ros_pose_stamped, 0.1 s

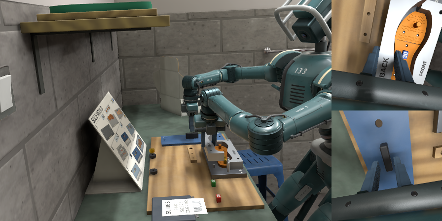R 465 -268 76, 0 0 -100, -2 100 0, 27. L 428 -9 97, 0 -34 -94, -100 1 0, 28. Base. Camera 600 1147 547, -1 -97 -26, -100 3 -5
right_pose: {position: {x: 0.4645, y: -0.2680, z: 0.0760}, orientation: {x: 0.012, y: -1.000, z: -0.001, w: 0.001}}
right_gripper: {position: 0.0271}
left_pose: {position: {x: 0.4281, y: -0.0092, z: 0.0970}, orientation: {x: 0.694, y: -0.699, z: 0.124, w: 0.122}}
left_gripper: {position: 0.0280}
base: {forward: 0.0000, left: 0.0000, turn_left: 0.000}

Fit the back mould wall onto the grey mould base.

right_pose: {position: {x: 0.4644, y: -0.2680, z: 0.0760}, orientation: {x: 0.012, y: -1.000, z: 0.000, w: 0.001}}
left_pose: {position: {x: 0.4213, y: -0.0108, z: 0.0950}, orientation: {x: 0.693, y: -0.699, z: 0.124, w: 0.125}}
left_gripper: {position: 0.0186}
base: {forward: -0.0002, left: -0.0001, turn_left: 0.000}
